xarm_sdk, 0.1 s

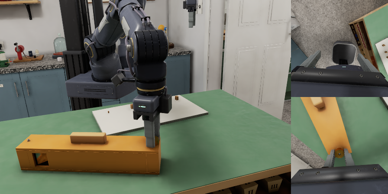R 418 -685 79, 0 0 -100, 9 100 0, 26. L 428 124 292, 0 0 -100, 0 -100 0, 110. Base. Camera 560 -1198 379, -27 90 -34, 96 27 -5
right.set_servo_cartesian([418.1, -685.4, 79.1, -180.0, -0.1, 174.8])
right.set_gripper_position(204)
left.set_servo_cartesian([428.0, 124.0, 291.7, -180.0, 0.1, 0.0])
left.set_gripper_position(850)
base.move(0.0, 0.0, 0.0)

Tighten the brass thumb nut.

right.set_servo_cartesian([418.0, -685.0, 79.9, -180.0, -0.2, 160.9])
right.set_gripper_position(115)
left.set_servo_cartesian([428.0, 124.1, 291.7, -180.0, 0.0, 0.0])
